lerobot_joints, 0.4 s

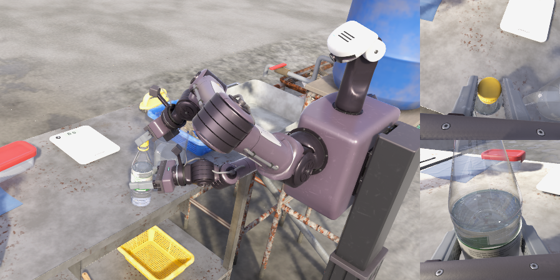R joints 44 -13 -86 75 27 -44 -141, 498 334 84, 76 60 -27, 62 -79 0, 60. L joints -4 124 20 134 -61 -6 -16, 485 324 230, 64 17 -75, 26 -97 0, 31. Torso joints 730. Camera -307 1038 873, 53 -68 -51, -74 -66 12
{"right_j1.pos": 44.4, "right_j2.pos": -12.6, "right_j3.pos": -85.9, "right_j4.pos": 75.3, "right_j5.pos": 26.8, "right_j6.pos": -43.7, "right_j7.pos": -141.3, "right_grip.pos": 55, "left_j1.pos": -4.5, "left_j2.pos": 124.4, "left_j3.pos": 20.3, "left_j4.pos": 133.5, "left_j5.pos": -61.3, "left_j6.pos": -6.4, "left_j7.pos": -15.7, "left_grip.pos": 28, "t1.pos": 730.4}

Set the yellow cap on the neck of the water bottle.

{"right_j1.pos": 44.4, "right_j2.pos": -12.5, "right_j3.pos": -86.2, "right_j4.pos": 75.3, "right_j5.pos": 27.2, "right_j6.pos": -43.4, "right_j7.pos": -141.3, "right_grip.pos": 51, "left_j1.pos": -3.9, "left_j2.pos": 123.9, "left_j3.pos": 19.8, "left_j4.pos": 134.6, "left_j5.pos": -61.6, "left_j6.pos": -7.1, "left_j7.pos": -15.3, "left_grip.pos": 23, "t1.pos": 730.5}
